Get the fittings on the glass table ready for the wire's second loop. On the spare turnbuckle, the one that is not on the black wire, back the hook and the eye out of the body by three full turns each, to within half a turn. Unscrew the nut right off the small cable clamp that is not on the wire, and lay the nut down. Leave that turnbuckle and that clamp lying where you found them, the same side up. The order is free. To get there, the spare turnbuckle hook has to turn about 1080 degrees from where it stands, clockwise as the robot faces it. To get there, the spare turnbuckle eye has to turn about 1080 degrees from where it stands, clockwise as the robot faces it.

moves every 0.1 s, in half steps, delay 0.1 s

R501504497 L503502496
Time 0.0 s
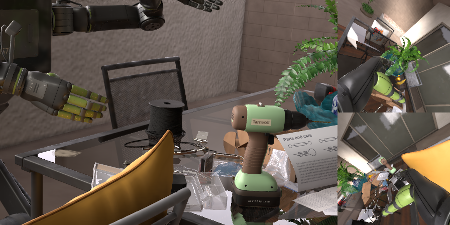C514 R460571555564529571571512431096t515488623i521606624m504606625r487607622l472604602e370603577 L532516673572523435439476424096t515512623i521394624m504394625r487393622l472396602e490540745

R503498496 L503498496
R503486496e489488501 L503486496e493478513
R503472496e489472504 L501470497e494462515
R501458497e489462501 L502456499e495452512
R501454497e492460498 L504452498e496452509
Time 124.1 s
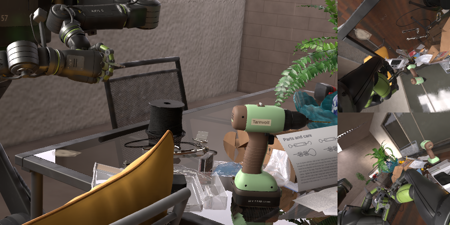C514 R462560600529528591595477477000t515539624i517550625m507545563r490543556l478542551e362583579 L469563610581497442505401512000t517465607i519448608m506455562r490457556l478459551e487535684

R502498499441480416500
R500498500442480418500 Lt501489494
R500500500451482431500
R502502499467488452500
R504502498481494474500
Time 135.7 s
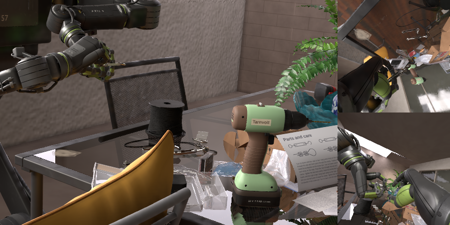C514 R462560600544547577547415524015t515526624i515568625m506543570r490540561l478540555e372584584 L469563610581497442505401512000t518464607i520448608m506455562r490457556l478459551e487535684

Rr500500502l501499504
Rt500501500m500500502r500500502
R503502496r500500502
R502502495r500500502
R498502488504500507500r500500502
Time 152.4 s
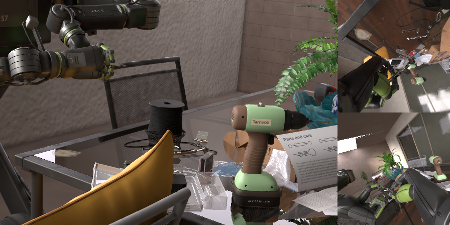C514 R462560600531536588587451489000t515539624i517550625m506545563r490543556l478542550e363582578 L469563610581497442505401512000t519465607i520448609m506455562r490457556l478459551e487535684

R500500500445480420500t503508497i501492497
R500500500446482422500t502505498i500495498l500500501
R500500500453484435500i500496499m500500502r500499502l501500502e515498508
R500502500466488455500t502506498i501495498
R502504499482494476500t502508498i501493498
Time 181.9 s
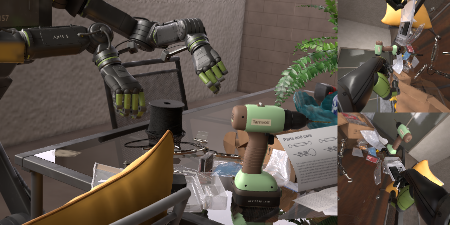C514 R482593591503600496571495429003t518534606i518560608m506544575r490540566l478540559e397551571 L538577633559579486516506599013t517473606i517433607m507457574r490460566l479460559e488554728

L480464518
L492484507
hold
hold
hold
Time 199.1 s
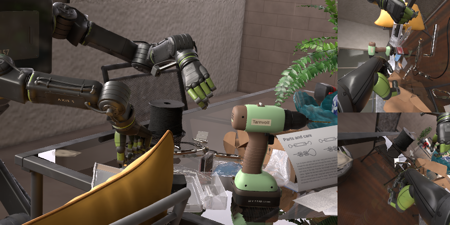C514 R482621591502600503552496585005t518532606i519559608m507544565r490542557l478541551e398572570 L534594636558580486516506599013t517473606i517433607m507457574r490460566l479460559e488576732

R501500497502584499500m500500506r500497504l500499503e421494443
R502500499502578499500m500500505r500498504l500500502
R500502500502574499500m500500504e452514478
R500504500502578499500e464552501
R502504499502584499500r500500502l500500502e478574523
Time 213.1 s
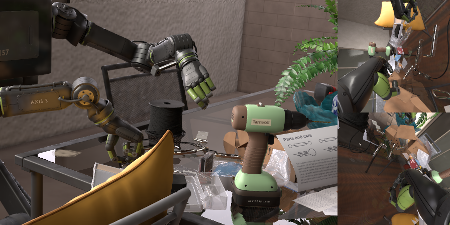C514 R482623590503600502589496545000t518537606i519554608m507544564r490541557l478541552e389582569 L534594636559580486516506599013t517473606i517433607m507457574r490460566l479460559e488576732

R506508499500410500500
R506508499500412500500r500501499e567456532
R510508497500420500500e576446543
R511508494500444500500
R509508495500474500500
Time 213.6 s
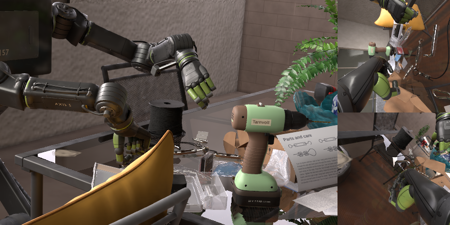C514 R482623591502600505532495595000t518537606i519554608m507545562r490542556l478542551e409570582 L534594636559580486516506599013t517473606i517433607m507457574r490460566l479460559e488576732

hold
hold
hold
R510506493t500503499i500497499
Rt500499500i500501500
R510504493t500497500i500503500
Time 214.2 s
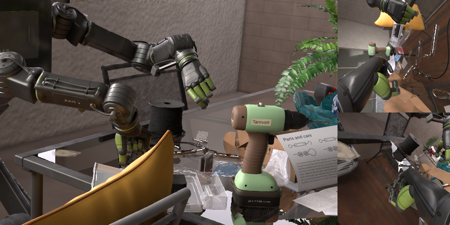C514 R482623591502600505526495596000t518537606i519554608m507545562r490542556l478542551e411570583 L534594636558580486516506599013t517473606i517433607m507457574r490460566l479460559e488576732

R510502493500506500500t500495500i500505500
R508496493500528500500t500497500i499506500m500499502r500499502l500499501
R502494495501554502500m500499506r500499504l500498503
R499496494503574501500m500500507l501497504
R500498496502586499500m500500506r500499506l501499505
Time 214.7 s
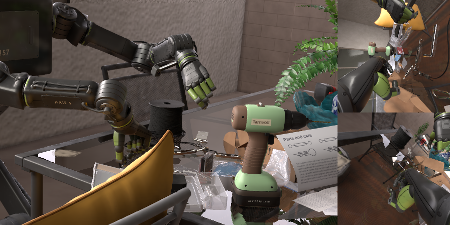C514 R482621590502600503559496581004t518533606i518560608m507544568r490541559l478540554e398576573 L534594636559580486516506599013t517473606i517433607m507457574r490460566l479460559e488576732

R501498497502588499500m500500506
R500500500502588499500r500499505l500500503e432536476
R502502499502588499500r500500502
R501502497501588497500r500500502l500500502
R501502497501588497500m500500501
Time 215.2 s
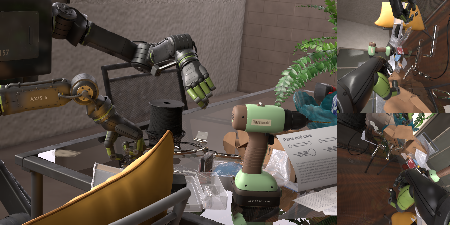C514 R481621590505600500599496512004t518533606i518561608m507544573r490540565l479539558e384584568 L534594636558580486516506599013t517473606i517433607m507457574r490460566l479460559e488576732

R501506497502594499500l500500501
R501506497501598502500
R501508497501590502500
R502510499500576500500
R501514497498548501500
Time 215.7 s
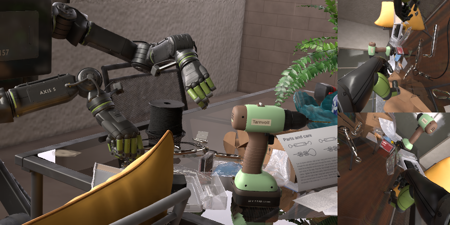C514 R481621590505600497576495435004t518533606i518561608m507543574r490540566l478539559e391591578 L534594636558580486516506599013t517473606i517433607m507457574r490460566l479460559e488576732

R501514497499518503500
hold
hold
hold
R502504499
hold
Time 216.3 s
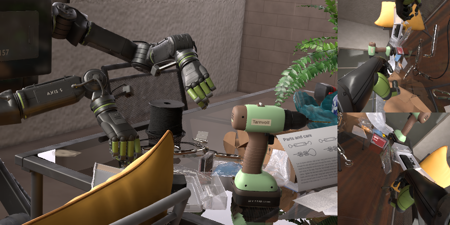C514 R480623590503600496571495429004t518533606i518561608m507543574r490540566l478539559e393592579 L534594636559580486516506599013t517473606i517433607m507457574r490460566l479460559e488576731

Rt500504500i500495500
R502504499
Rt500504500
Ri501495500
Ri501495500
Rt500502501
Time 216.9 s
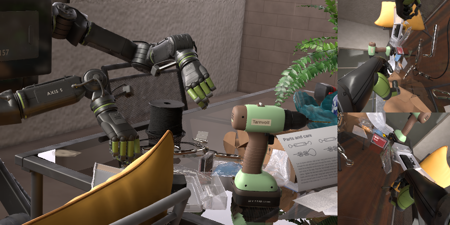C514 R480623590503600496571495430000t518537606i519555608m507543574r490540566l478539559e393592579 L534594636559580486516506599013t517473606i517433607m507457574r490460566l479460559e488576732

Rt500500499i500499498
Rt500502497i500498497m500500498r500500498l501500498
Rm500500497r500500497
Rt501505498i501495498m500500497l501500497
Rm500500497r500500497
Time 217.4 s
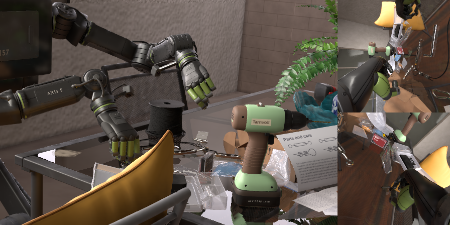C514 R480623590503600496571495430000t517536605i519554607m507544572r490540564l479539558e393592579 L534594636558580486516506599013t517473606i517433607m507457574r490460566l479460559e488576732

Rt501506498m500500497r500500497l500500498
Ri501495498m500500497r500500497l500500498
Rm500500497r500500497l500501498
R501506497m500500497r500500497l501501498
R501508497
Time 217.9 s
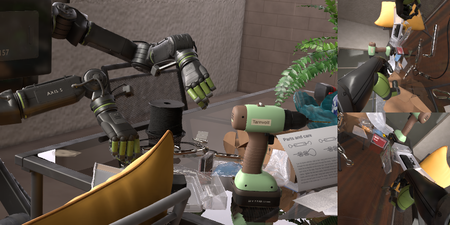C514 R480623590503600496571495430000t518536606i519554608m507544567r490540560l479540554e393592579 L534594636559580486516506599013t517473606i517433607m507457574r490460566l479460559e488576732

R502508499500492500500m500500497r500501498l500501498
R504508498500472500500t501506497i501494497
R503508496501446502500t501507497m500501498r499501498
R503508496501420502500m500501498r499501499l500501499
R503508496500406500500
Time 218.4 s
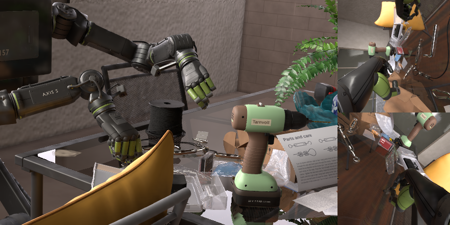C514 R481623590504600497588495453000t518537606i520554608m507544564r490541557l479541552e387590574 L534594636559580486516506599013t517473606i517433607m507457574r490460566l479460559e488576731

R504508498500406500500
R505508497500410500500r500501499
R505508497500412500500e496460472
R504508495500412500500e510464485
R504508495503414501500
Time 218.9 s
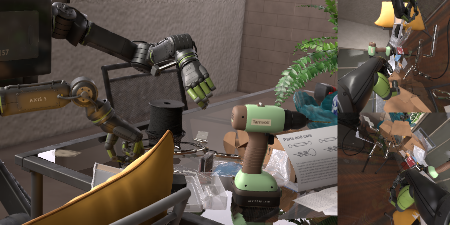C514 R482623590504600500594496535000t518537606i520554608m507545563r490542556l478542551e387581567 L534594636559580486516506599013t517473606i517433607m507457574r490460566l479460559e488576731

R505508497503410501500
R506508499500408500500
R508510498499414498500
R511510494500424500500
R511508494500454500500
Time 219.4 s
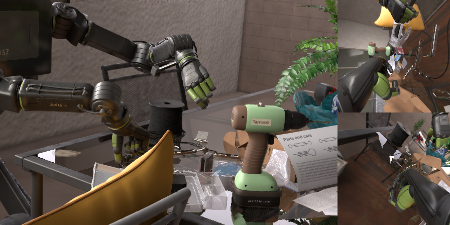C514 R482623591502600504539495592000t518537606i520554608m507545563r490542556l478542551e407572580 L534594636559580486516506599013t517473606i517433607m507457574r490460566l479460559e488576732

R508508493498482501500
R507508492
R507510492500500500500
hold
hold
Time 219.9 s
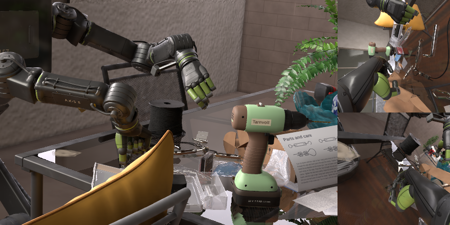C514 R482623591502600504526495596000t518537606i520554608m507545563r490542556l478542551e410570582 L534594636559580486516506599013t517473606i517433607m507457574r490460566l479460559e488576732

R510508493t501505498i500495498
R510506493t500502499i500498499
R508504493t500499500i500501500
R508502493500504500500t500497500i500504500e475506470
R505498493501528502500t500494501i500505500e445520446
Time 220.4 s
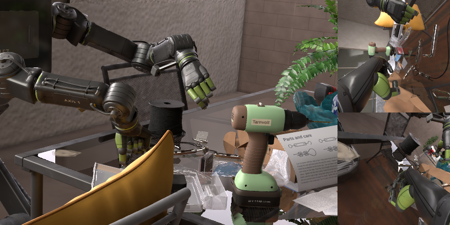C514 R482622591502600504527495596000t518536606i520554608m507545563r490542556l478542551e409570582 L534594636558580486516506599013t517473606i517433607m507457574r490460566l479460559e488576732

R503494494501554502500t500497500i500506500m500499503r500499502l500499502e414534426
R499496494502574499500i499504500m500499506r500499504
R500496496502586499500l501498505
R500500496504588498500m500500506r500499506l500499504
R502502499504584498500i499500500m499500506l500500503e433528473
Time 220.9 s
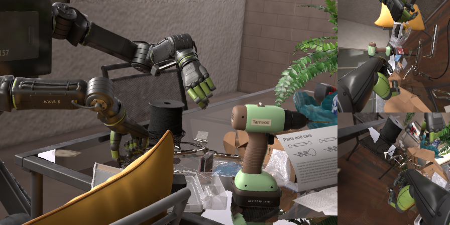C514 R482621590503600502577496564004t518533606i519561608m507544568r490541560l479540555e389577567 L534594636559580486516506599013t517473606i517433607m507457574r490460566l479460559e488576732

R500504500502584499500r500499505l500500503e451554502
R501502497502590499500r500500502e469564522
R502502495500596500500m500500501r500500502
R502502495500600500500
R501506497500598500500m500500501l500499501
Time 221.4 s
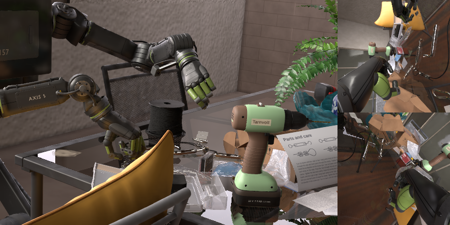C514 R481621590505600499599495485004t518533606i518561608m506543573r490540565l478540558e385590572 L534594636559580486516506599013t517473606i517433607m507457574r490460566l479460559e488576732

R499508498500590500500
R499510498500574500500e535510535
R501512497499544503500l501500500e523500517
R502514499499516503500e507500505
R501512497
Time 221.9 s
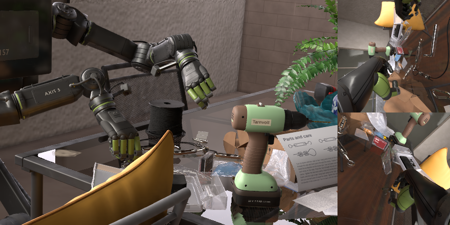C514 R480622590504600496571495430004t518533606i518561608m506543574r490540566l479539559e392593580 L534594636558580486516506599013t517473606i517433607m507457574r490460566l479460559e488576731

hold
hold
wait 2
Rt499505500i500495500
hold
Ri501494499
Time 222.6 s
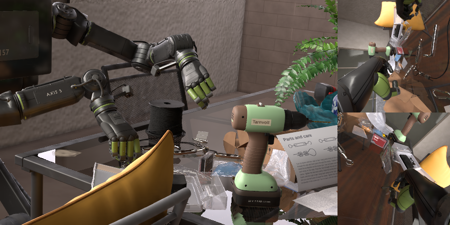C514 R480623590504600496571495429001t518535606i518559608m506543574r490540566l479539559e392593580 L534594636559580486516506599013t517473606i517433607m507457574r490460566l479460559e488576732

Ri501494499
hold
R504504498t501498499i500499499
Rt501501498i500498498m500500498r500500498l500500499
Rm500500497r500500497l500500497
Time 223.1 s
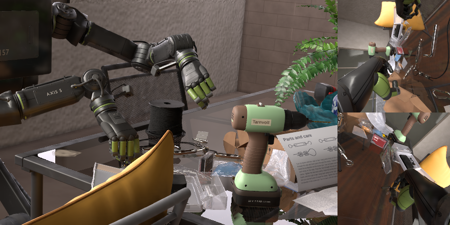C514 R480623590504600496571495429000t517536606i519554608m506543574r490540566l479539559e393593580 L534594636559580486516506599013t517473606i517433607m507457574r490460566l479460559e488576732

Rt500503499i500496499m500500497
Rt500504499i501496498m500500497r500500497
Ri501495498m500500497r500500497l501501498
Rt500506497i501494497m500500497l501501498
Rm500500497r500500497l501501498
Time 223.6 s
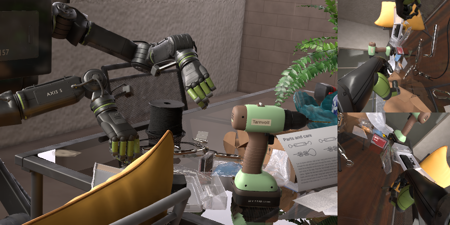C514 R480623590504600496571495429000t518536606i519553608m506543569r490540561l479540555e393593580 L534594636559580486516506599013t517473606i517433607m507457574r490460566l479460559e488576732

Rm500500497l500500498
Rm500500497r500501497l500500498
R501506497
R501508497500496500500t501506497m500501498r500501498l500501498
R502508499500480500500
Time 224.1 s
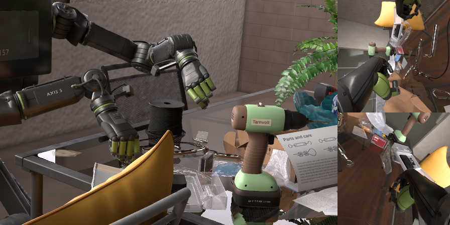C514 R480623590504600496571495430000t518536606i519553608m506543565r490541558l479540553e392593580 L534594636559580486516506599013t517473606i517433607m507457574r490460566l479460559e488576732

R504508498501458502500
R503508496501430502500m500501498r499501499l500501499
R504508495500410500500
R503508496500404500500
R503508496500404500500r500502499
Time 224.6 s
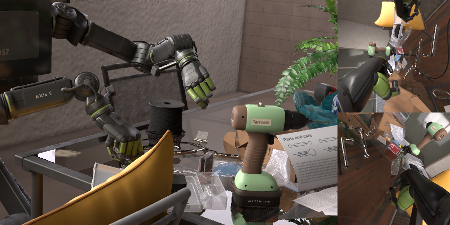C514 R481623590505600499598495479000t518536606i519553608m506545562r490542556l478542551e384589571 L534594636559580486516506599013t517473606i517433607m507457574r490460566l479460559e488576731

R505508497500408500500
R505508497500412500500e507462480
R505506497500412500500
R504506495500412500500
R507506496502410499500
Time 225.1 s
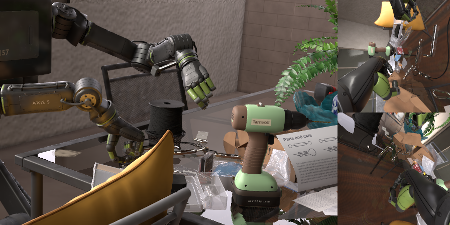C514 R482623591503600502580496559000t518536606i519553608m506545562r490543556l478542551e392580570 L534594636559580486516506599013t517473606i517433607m507457574r490460566l479460559e488576731

R508508498500412500500
R511508496500420500500
R511508494500444500500
R508508493500474500500
hold
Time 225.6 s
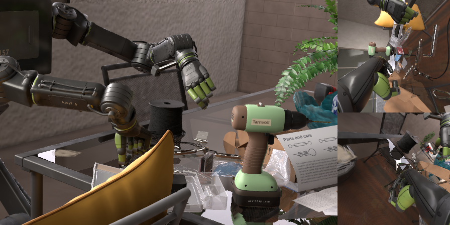C514 R482623591502600505527495596000t518536606i519553608m506545562r490543556l478542551e410570582 L534594636558580486516506599013t517473606i517433607m507457574r490460566l479460559e488576732

hold
hold
R510506493t500503499i501497499
R510504493t501500500i500499500
Rt500498500i500502500
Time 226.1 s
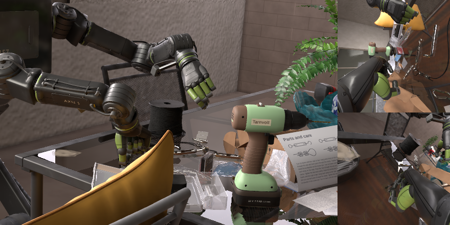C514 R482623591502600505526495596000t518536606i519553608m506545562r490543556l478542551e410570583 L534594636559580486516506599013t517473606i517433607m507457574r490460566l479460559e488576732

R508502493500504500500t500495501i499505500
R506498494500530500500e439524442
R502494495501560502500t500499500i499506500m500499505r500499502l500499501
R497496495503578501500m500499506r500498506l501498505
R500496496502586499500m500500506r500498504l500498504
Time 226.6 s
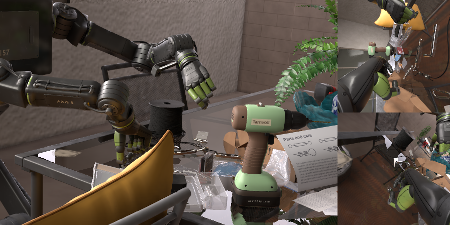C514 R482621591502600503554496584005t518532607i518559608m506544565r490543557l478542551e397576572 L534594636558580486516506599013t517473606i517433607m507457574r490460566l479460559e488576732

R501500497504588498500m500500506r500498507l501498506
R500502500504586498500t499500500m500501504e433520468
R499502498502584499500m500500502r500499505l501499504
R501502497502584499500m500500502r500500502
R501504497502586499500
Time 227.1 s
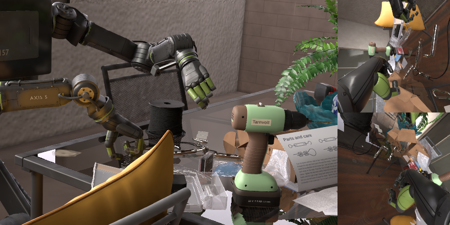C514 R481621590505600500598495519005t517533606i518561608m506545571r490540565l479539559e384581566 L534594636559580486516506599013t517473606i517433607m507457574r490460566l479460559e488576732

R501504497500590500500
R501504497501600502500m500500502
R500502496500608500500
R501502497500610500500
R501504497501610502500e572508570
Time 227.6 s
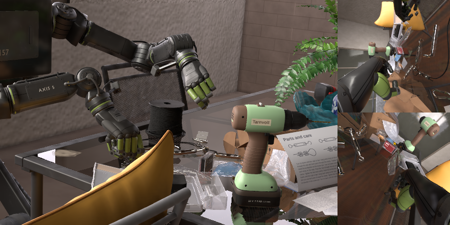C514 R480620590504600497575495434005t517533606i518561608m506544574r490540566l479539559e394588577 L534594636558580486516506599013t517473606i517433607m507457574r490460566l479460559e488576732

R500506500499610503500
R500504500499598503500
R499504503499574503500e551482552
R502504504499552503500e541446508
R503504501501542502500e536424487
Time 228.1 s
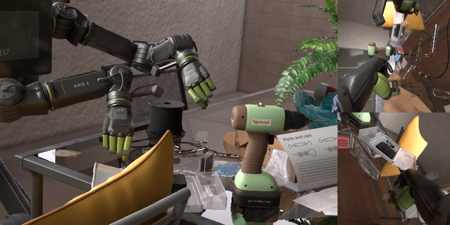C514 R480621591501600495501495400005t517533606i518561608m506544574r490540566l479539559e410583592 L534594636558580486516506599013t517473606i517433607m507457574r490460566l479460559e488576731

R501502497501542502500e534428495
R502502499501534502500e523452504
hold
R504504498503504501500
hold
